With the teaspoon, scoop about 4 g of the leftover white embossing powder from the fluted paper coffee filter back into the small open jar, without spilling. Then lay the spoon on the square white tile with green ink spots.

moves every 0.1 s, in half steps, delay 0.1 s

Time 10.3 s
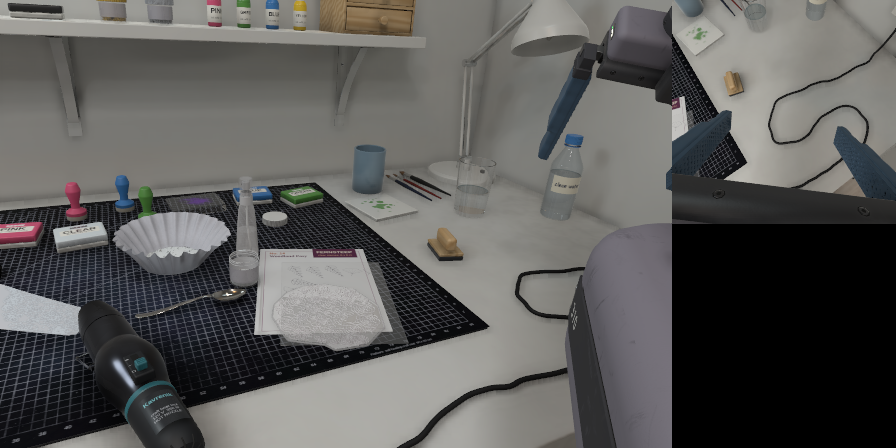C524 R578535383507582556595512471128e553424291

hold
R495500504499494498500
R487500506498486494494
R473500513496472489500
R457498523494456483491
R445498530494444477500
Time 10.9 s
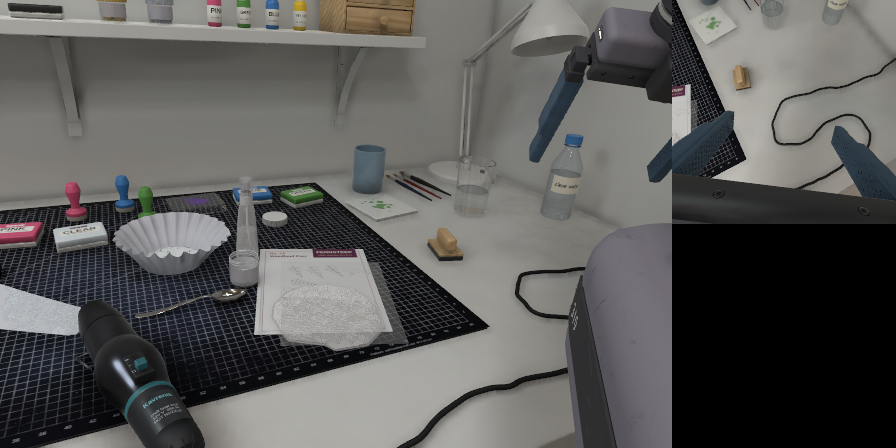C524 R574535385503583555599505486117e554424292

R438500530493436475495
R435502526493434475500
R434500525495434474495
R432502523495432472500
R433504521495432474495
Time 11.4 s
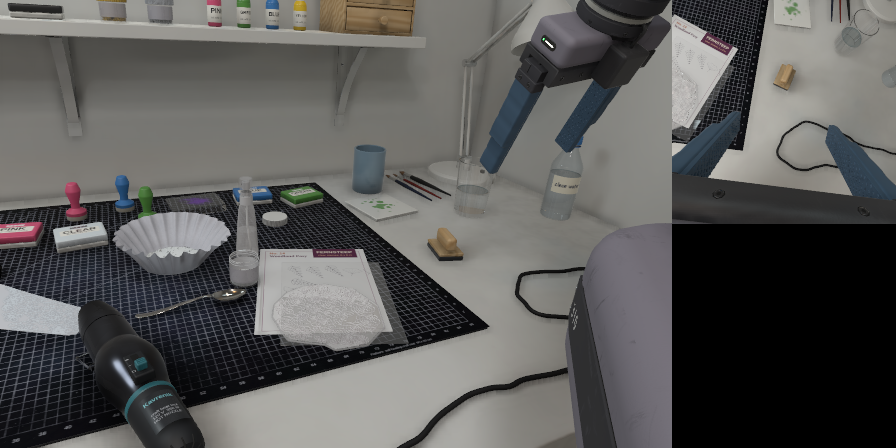C524 R555536393492588548583479552107e553425300

R434506518497432473500
R435508514498434475495
R436510511498434475500
R437512509500432475494
R437514509500432475500
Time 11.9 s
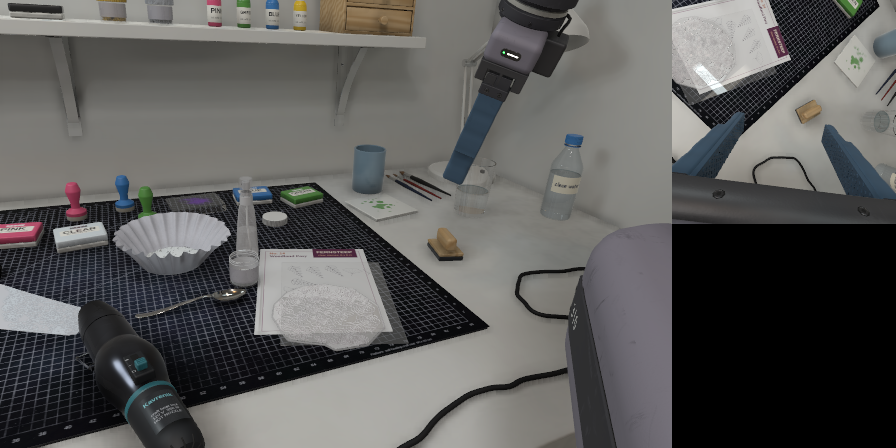C524 R539538396488591539535467588091e551427307

R439514506500434475495
R439516506502434474500
R440518504502434474495
R439518502502432474500
R441520501502432474495
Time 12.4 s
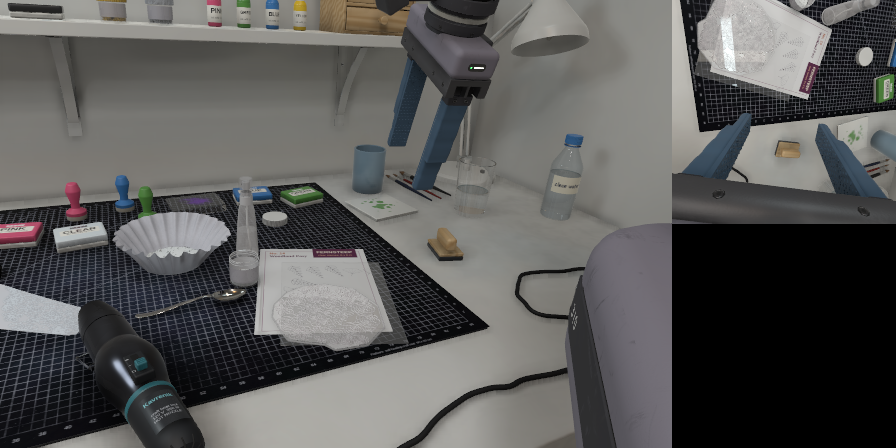C524 R520543398490594532460467585081e544431316

R441522501502432474500
R441522501504434473494
R439524500504434473500
R439524500504432473495
R439526500505432473500
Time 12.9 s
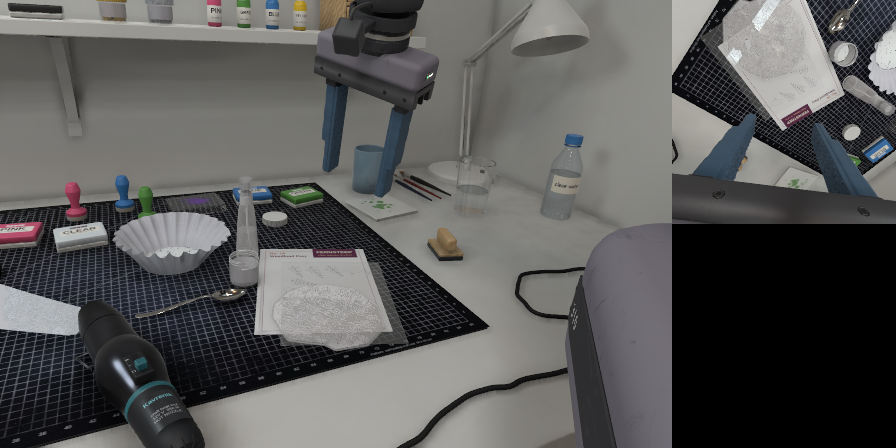C524 R503550398496596529410484540065e534436322

R440526497505432473495
R437526496505432473500
R435528497507432472494
R434528497507434472500
R431528496509434471495
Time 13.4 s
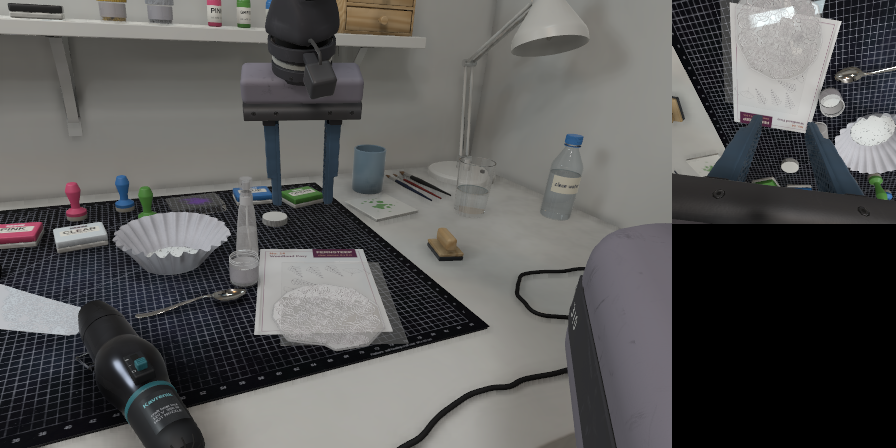C524 R486557397502594534403510477054e521443326

R430528492509434471500
R429528490509434471495
R427528491512434473500
R427526489514436472494
R423526484514436472500
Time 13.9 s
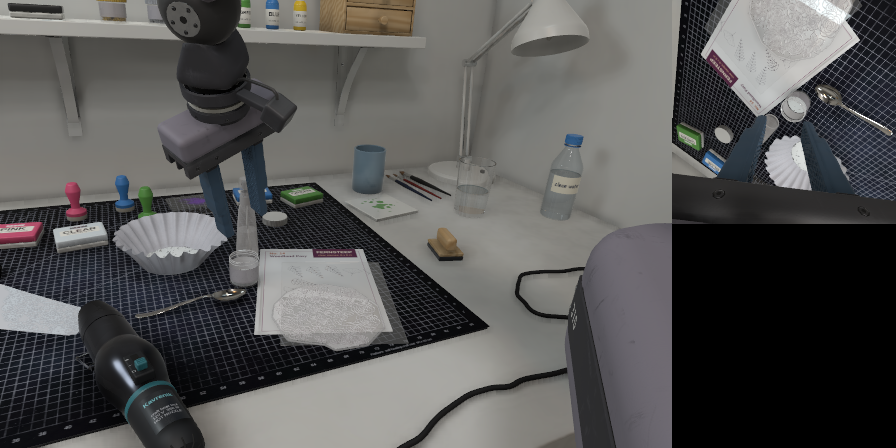C524 R466565395503589545442539428038e508452324

R420526481515436470496
R419526479516438471500
R423524478514442474500
R441518482512454479500
R460510488508470487500
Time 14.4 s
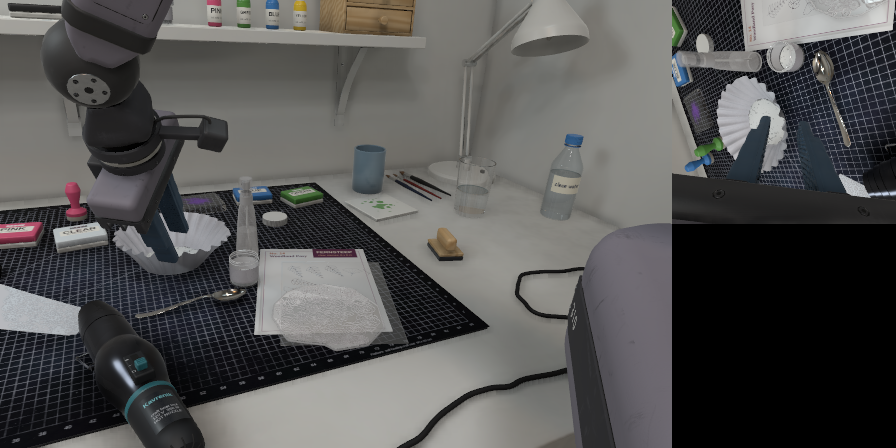C524 R445572389498582557499557418034e496462319

R479504494504484494500
R491502499502494499497
R497502499500500500497
R500500500
hold
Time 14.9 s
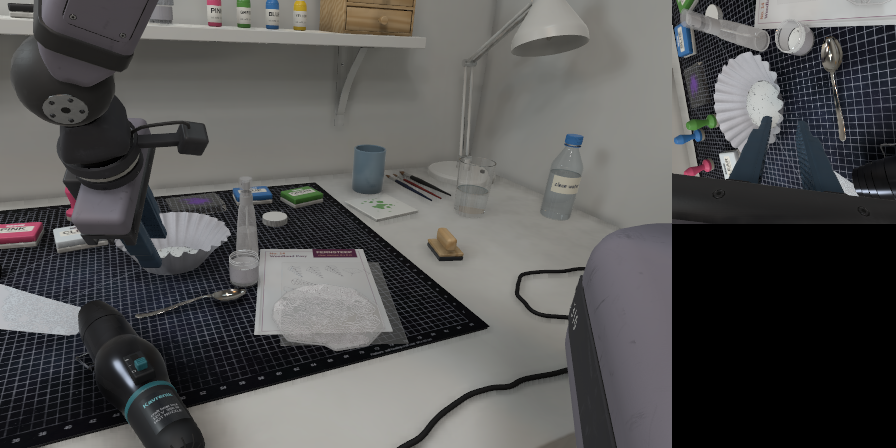C524 R442572388496581559506559419031e494463319

hold
R501502502
R499508504
R498516511501500502497
R494526519
R493530523
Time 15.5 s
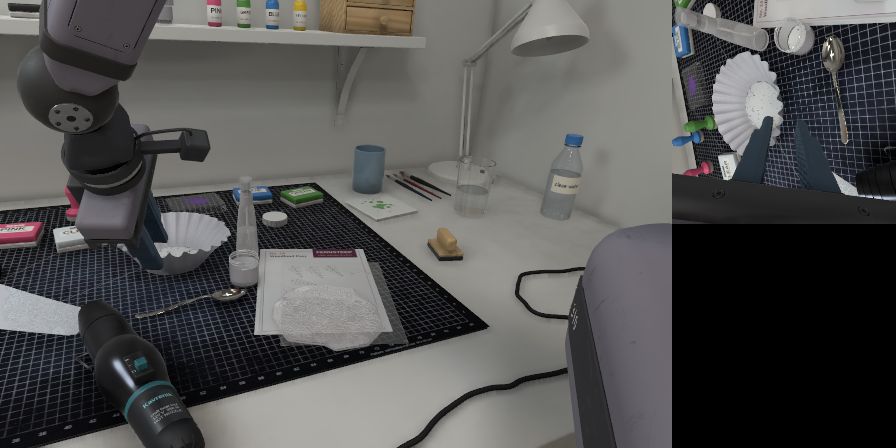C524 R442575390496581559505559419028e494465320

R494528521
R496520514503498501500
R498510507
R499502503500500500497
hold
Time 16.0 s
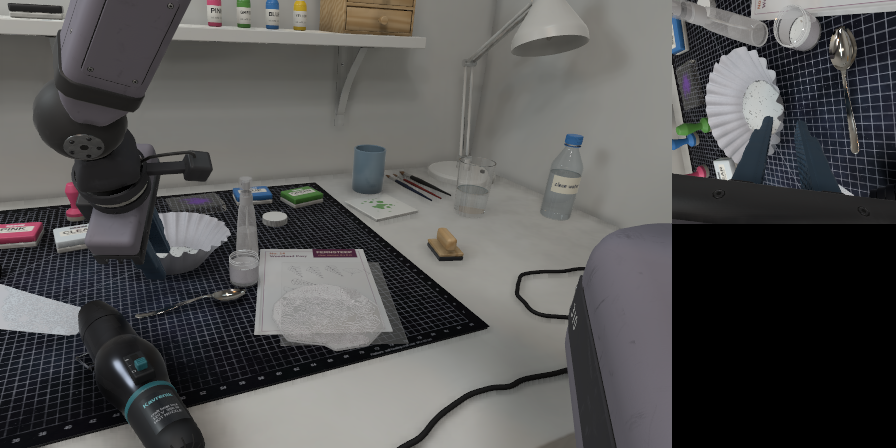C524 R441580394495580559506559420025e492471322

R500500500500500500497
hold
R499500498500500500497
hold
R500500500500500500497
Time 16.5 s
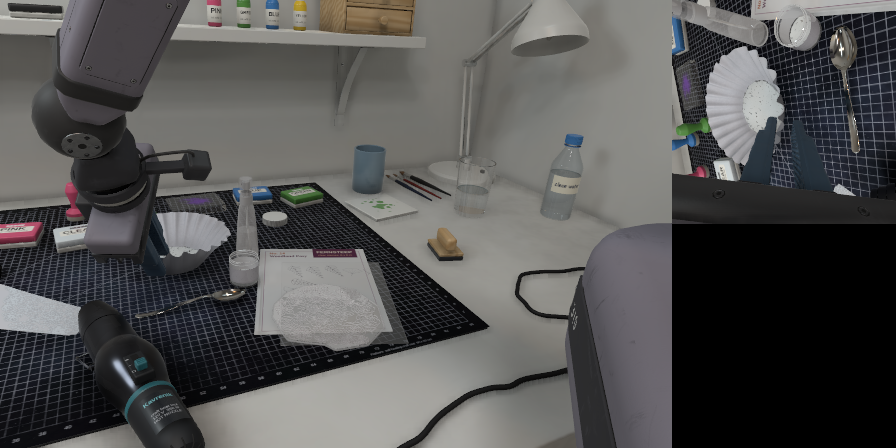C524 R441580394495580559506559420019e492471322

hold
R500500500500500500497
R500500500
R500500500500500500497
hold
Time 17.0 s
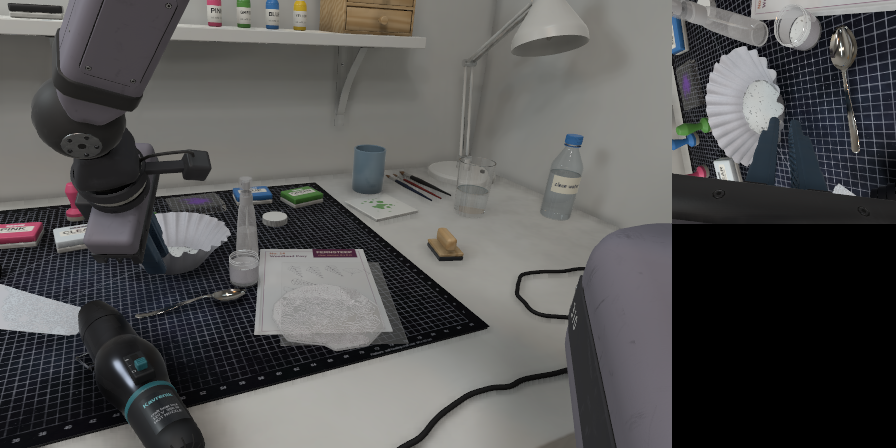C524 R441580394495580559506559420010e492471322

R500500500500500500497
hold
R500500500500500500497
hold
hold
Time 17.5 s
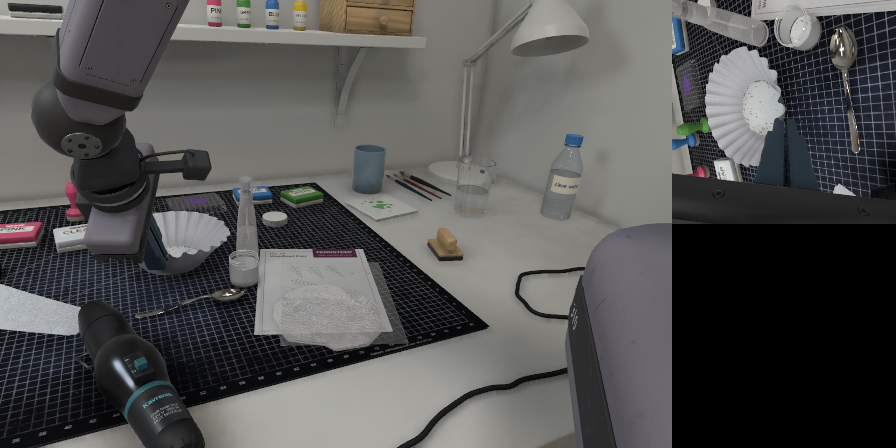C524 R441580394495580559506559420002e492471322

hold
hold
R500486500504500501507
R501470497510500499500
R503450497520498497500
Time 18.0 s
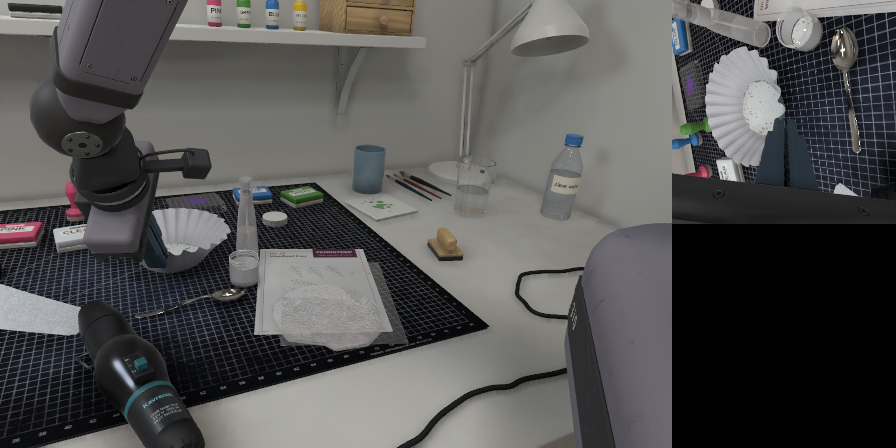C524 R441577394495578562506562422002e492469321

R506440498532496493500
R504432499542494492500
R504432499549494489500
R504434499551494489500
R504434499551492489507
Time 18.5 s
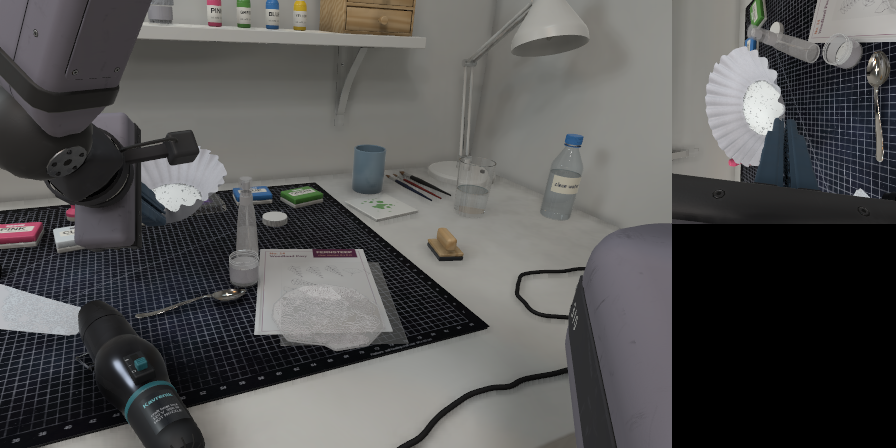C524 R442559393496549587515587452003e490465312

R505434502550492487500
R506434506550494487500
R505434509549496488500
R506436511546496486500
R506442511542496488500
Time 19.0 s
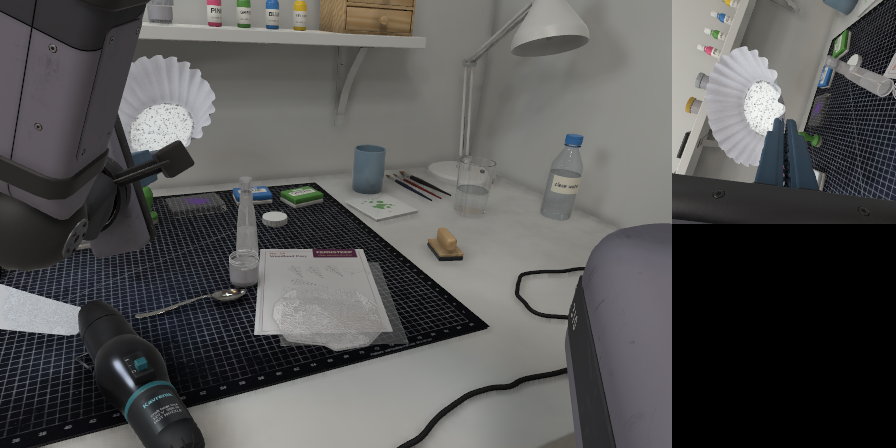C524 R443541394493506600527596496003e486472310

R505450509538498489500
R504460507531500492500
R503470508521500495500
R502478506517500500500
R499484504512500504500
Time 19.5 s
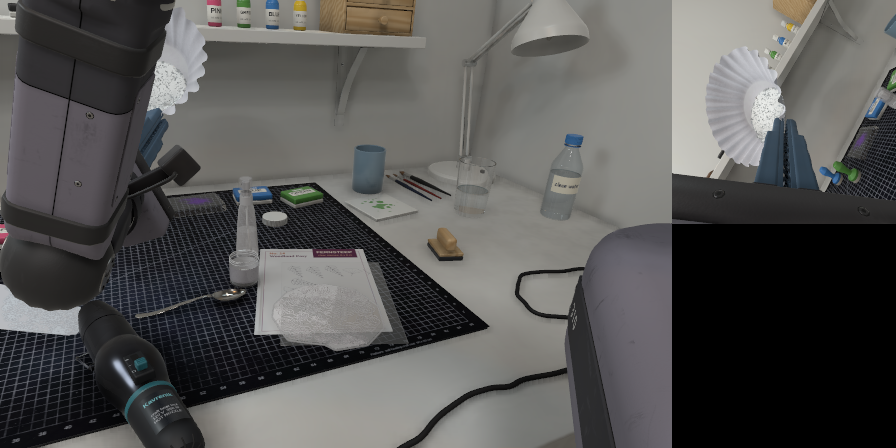C524 R444531396492480598532592522003e485478313

R495494504508498512500
R495500504505496520500
R494506500500494525500
R491512499495494529500
R488518496488496532500
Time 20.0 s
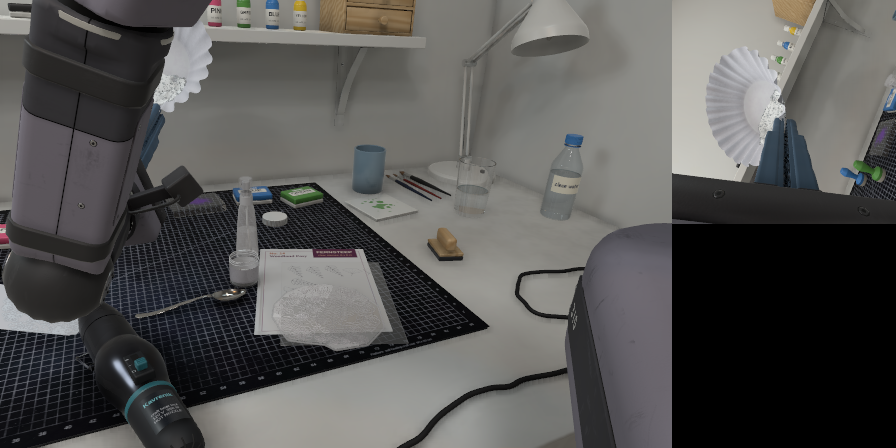C524 R442531396492476597513596525003e484482313

R489522493481496536500
R489524491478496539500
R489526491475496538500
R489520491474498541500
R489510491473498543500
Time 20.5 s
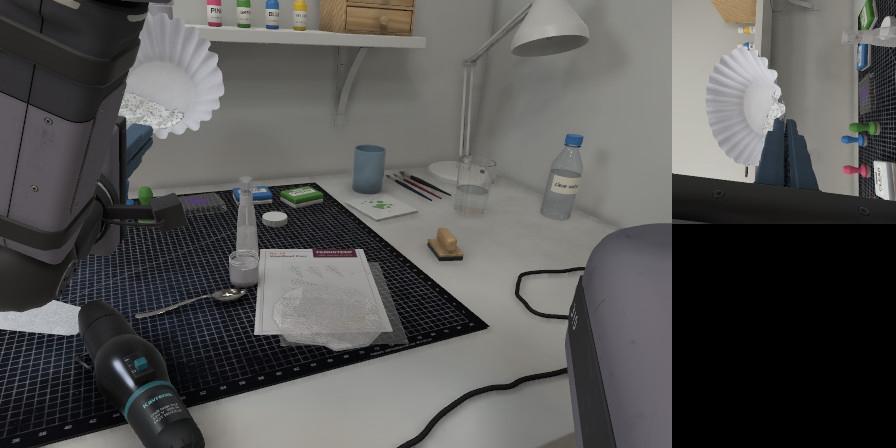C524 R439537394494495600476597504003e484478309

R489498493473500545500
R490490495475500544500
R490486495477502544500
R492486496477502544500
R492486496481502536500
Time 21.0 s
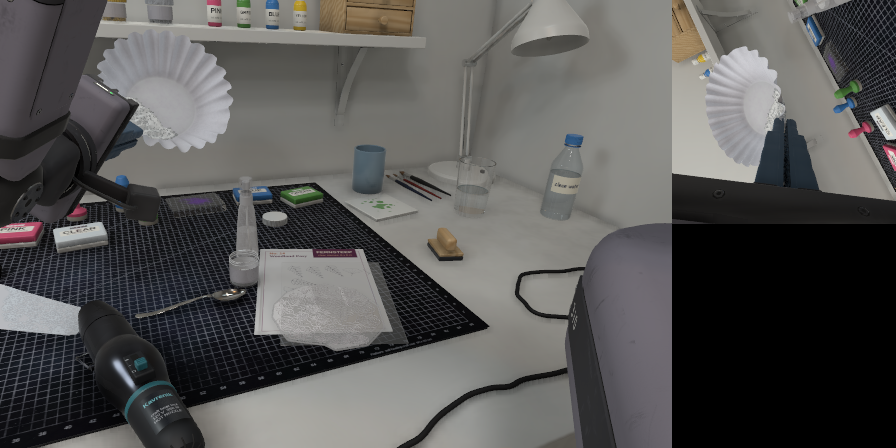C524 R436535392492516598438576483003e488465307

R495488498483502529500
R496490499488500519500
R500494500492500509500
R503500501502500493500
R505508502511498477500
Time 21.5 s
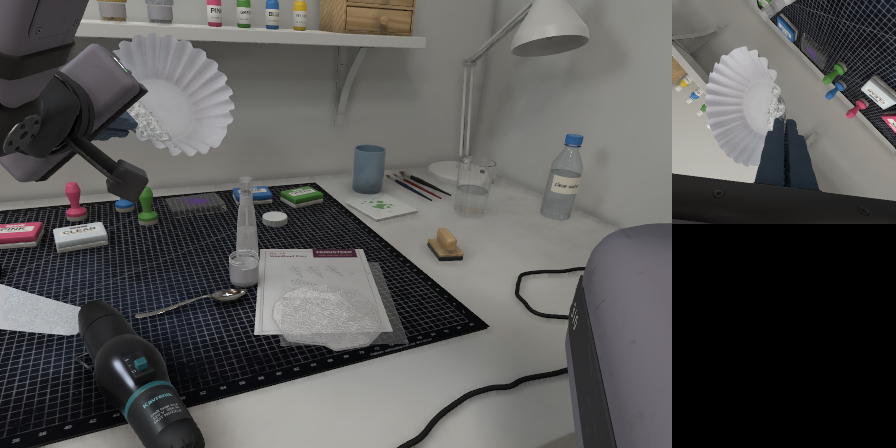C524 R436533392490524597428566476003e491459307

R508516504519498462500
R510520505524498454500
R510520503526496451500
R510520503525496449500
R511514502520496447500
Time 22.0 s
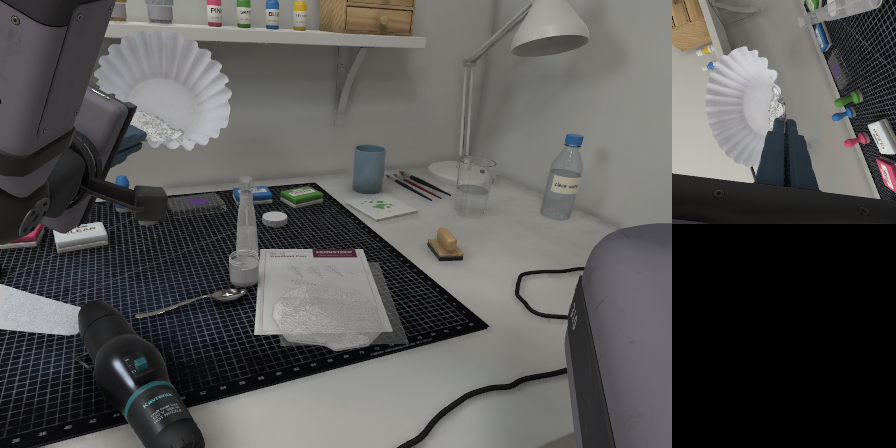C524 R438538393494506600463593492003e485472308

R513510502515496446500
R516506503509496446500
R518502502507498445500
R515498501503498446500
R515498499500498451500
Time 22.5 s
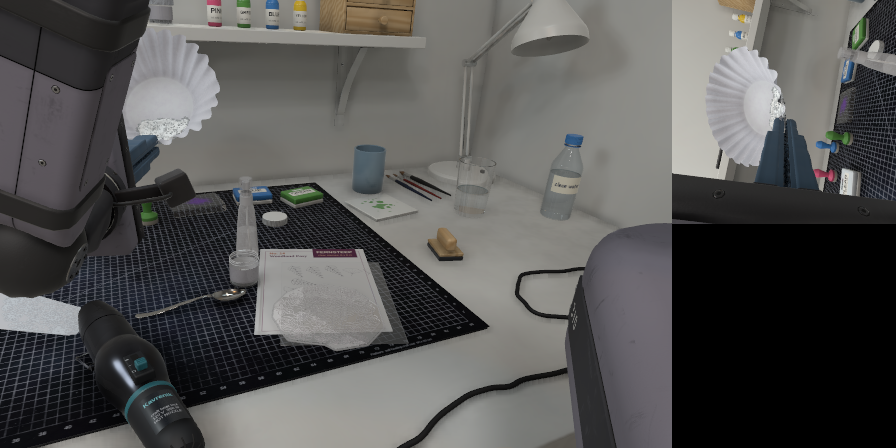C524 R442539394492500600510599501003e485474310

R513496500500498464500
R506496500499500479500
R500498500498500501500
R492498501499502522500
R487500500501502540500
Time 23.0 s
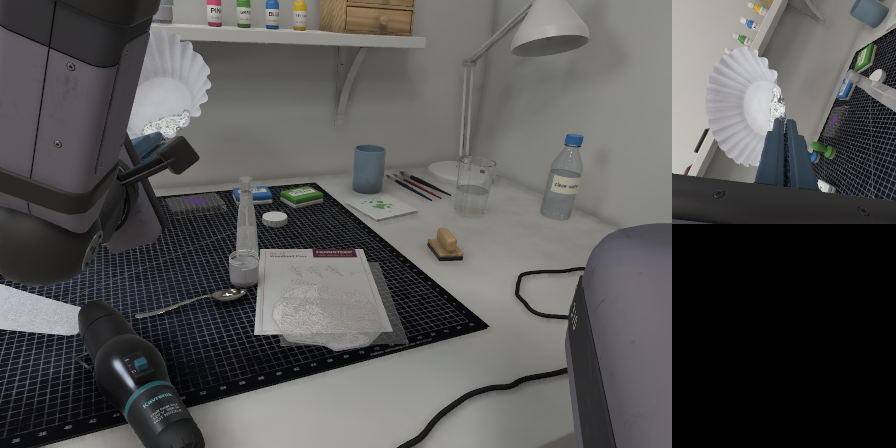C524 R443539394492502600525597500003e486472310

R483502500501502552500
R483500500500502557500
R483498500498502556500
R484496497493502553500
R486492496487502553500
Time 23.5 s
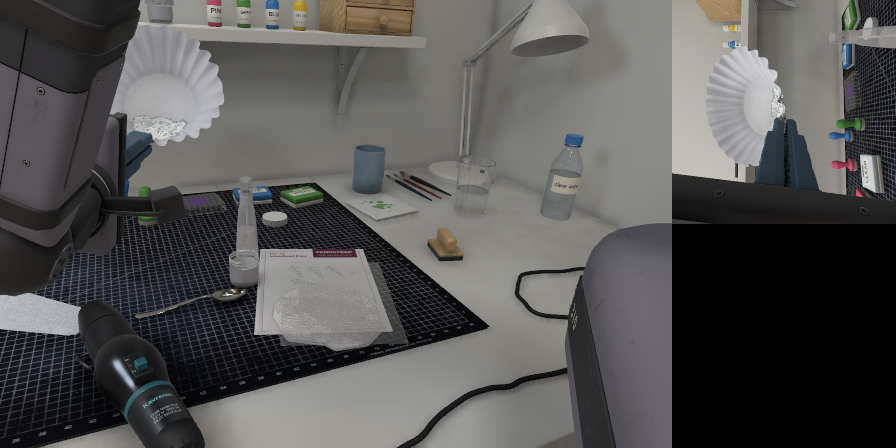C524 R439538394494500600474597498003e484475309

R488486496483502550500
R490484497480502547500
R490484497481500543500
R492484496481500538500
R495486498485502530500
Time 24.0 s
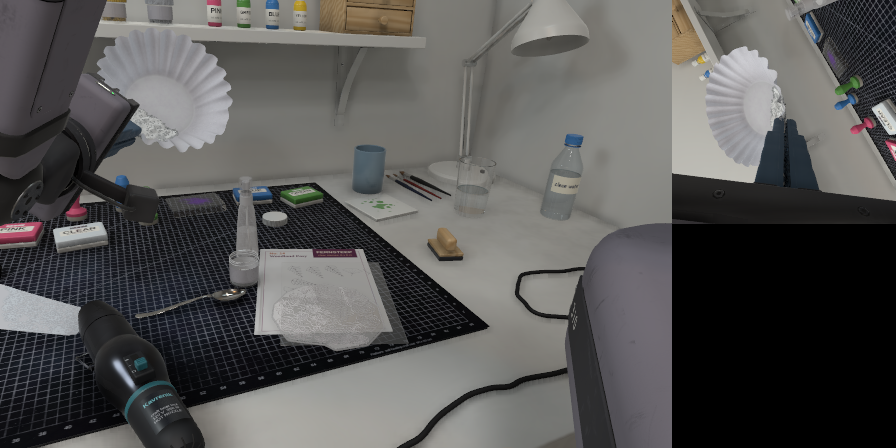C524 R436534392491515599436575483003e488465307

R497490499488502521500
R497494499491500516500
R497492499491500511500
R500494500494500508500
R500496500496500506500
